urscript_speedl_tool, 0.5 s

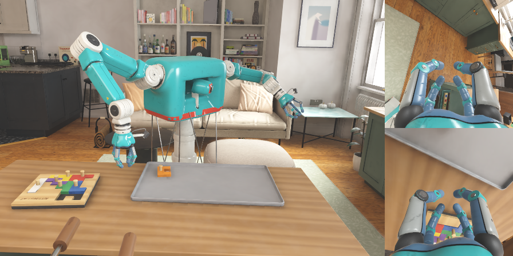R -254 452 1085, 1 100 1, -40 1 -92, 29, tips 0 -21 123, 21 0 123, 0 21 123, -21 0 123. L 572 356 1570, 64 65 -41, 61 -76 -23, 30, tips 0 22 123, 22 0 123, 0 -21 123, -21 0 123. Base. Camera 533, 0 27 96, 100 -2 0

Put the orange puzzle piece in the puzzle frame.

speedl(in_tool([0.144, -0.215, 0.030, -0.03, -0.02, 0.00]), a=5) # right
rq_move(196) # right
set_thumb([0.000, 0.000, 0.000]) # right
set_index([0.000, 0.000, 0.000]) # right
set_middle([0.000, 0.000, 0.000]) # right
set_ring([0.000, 0.000, 0.000]) # right
speedl(in_tool([0.000, 0.000, 0.000, 0.00, 0.00, 0.00]), a=5) # left
rq_move(195) # left
set_thumb([0.000, 0.000, 0.000]) # left
set_index([0.000, 0.000, 0.000]) # left
set_middle([0.000, 0.000, 0.000]) # left
set_ring([0.000, 0.000, 0.000]) # left
set_base([0.000, 0.000, 0.000])
